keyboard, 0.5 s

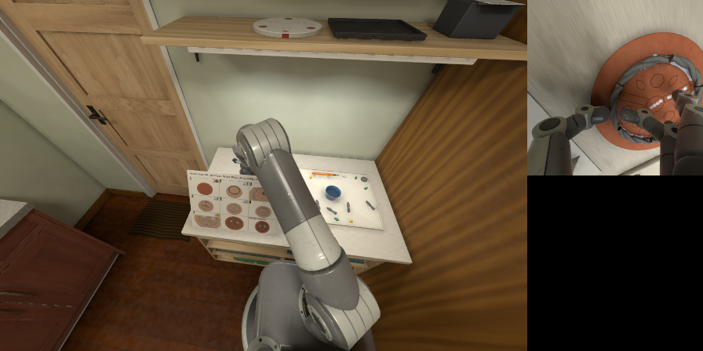R -64 811 626, 9 99 13, 56 -16 81, 14, tips 0 -20 158, 30 101 173, 0 17 160, -30 101 173. Base. Camera 1702, 0 77 63, 100 0 0

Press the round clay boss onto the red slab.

> d86 r24 w3 z27 thumb 0 -14 2 index 0 19 -14 middle 0 14 0 ring 0 19 -13
